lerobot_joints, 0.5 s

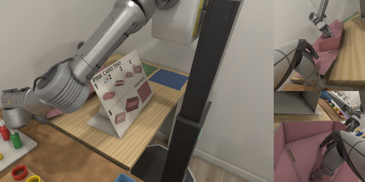R joints 54 5 -83 28 -61 59 71, 541 87 18, 0 1 -100, -52 85 0, 57, tips 10 1 134, 16 101 136, 7 47 80, -11 44 71. L joints 8 53 -28 72 135 -51 -103, 496 382 26, 23 -41 -88, -44 77 -47, 30, tips 14 -19 122, 17 -83 124, 7 -47 81, -11 -43 72. Torso joints 940. Base. Camera -196 785 630, 40 -74 -54, -86 -51 7
{"right_j1.pos": 54.2, "right_j2.pos": 4.7, "right_j3.pos": -83.0, "right_j4.pos": 28.1, "right_j5.pos": -61.4, "right_j6.pos": 59.2, "right_j7.pos": 70.9, "right_grip.pos": 55, "right_thumb_x.pos": 10.4, "right_thumb_y.pos": 0.6, "right_thumb_z.pos": 134.1, "right_index_x.pos": 16.1, "right_index_y.pos": 100.5, "right_index_z.pos": 135.7, "right_middle_x.pos": 6.5, "right_middle_y.pos": 47.2, "right_middle_z.pos": 80.1, "right_ring_x.pos": -10.9, "right_ring_y.pos": 43.6, "right_ring_z.pos": 71.0, "left_j1.pos": 8.4, "left_j2.pos": 52.6, "left_j3.pos": -28.4, "left_j4.pos": 71.5, "left_j5.pos": 134.7, "left_j6.pos": -50.8, "left_j7.pos": -103.2, "left_grip.pos": 29, "left_thumb_x.pos": 14.5, "left_thumb_y.pos": -18.9, "left_thumb_z.pos": 122.0, "left_index_x.pos": 16.7, "left_index_y.pos": -82.7, "left_index_z.pos": 123.9, "left_middle_x.pos": 6.6, "left_middle_y.pos": -47.0, "left_middle_z.pos": 80.7, "left_ring_x.pos": -10.7, "left_ring_y.pos": -43.2, "left_ring_z.pos": 71.6, "t1.pos": 940.3, "forward.pos": 0.0, "left.pos": 0.0, "turn_left.pos": 0.0}

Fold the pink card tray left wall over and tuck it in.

{"right_j1.pos": 54.1, "right_j2.pos": 4.2, "right_j3.pos": -83.2, "right_j4.pos": 27.0, "right_j5.pos": -61.5, "right_j6.pos": 59.1, "right_j7.pos": 70.5, "right_grip.pos": 42, "right_thumb_x.pos": 10.7, "right_thumb_y.pos": 9.2, "right_thumb_z.pos": 134.3, "right_index_x.pos": 16.4, "right_index_y.pos": 93.1, "right_index_z.pos": 136.5, "right_middle_x.pos": 6.6, "right_middle_y.pos": 47.2, "right_middle_z.pos": 73.4, "right_ring_x.pos": -10.9, "right_ring_y.pos": 43.7, "right_ring_z.pos": 65.2, "left_j1.pos": 11.7, "left_j2.pos": 53.4, "left_j3.pos": -29.5, "left_j4.pos": 71.6, "left_j5.pos": 133.4, "left_j6.pos": -56.3, "left_j7.pos": -102.2, "left_grip.pos": 30, "left_thumb_x.pos": 14.5, "left_thumb_y.pos": -17.9, "left_thumb_z.pos": 123.0, "left_index_x.pos": 16.7, "left_index_y.pos": -82.8, "left_index_z.pos": 123.9, "left_middle_x.pos": 6.6, "left_middle_y.pos": -47.2, "left_middle_z.pos": 81.0, "left_ring_x.pos": -10.7, "left_ring_y.pos": -43.3, "left_ring_z.pos": 72.1, "t1.pos": 939.7, "forward.pos": 0.1, "left.pos": 0.1, "turn_left.pos": 0.0}
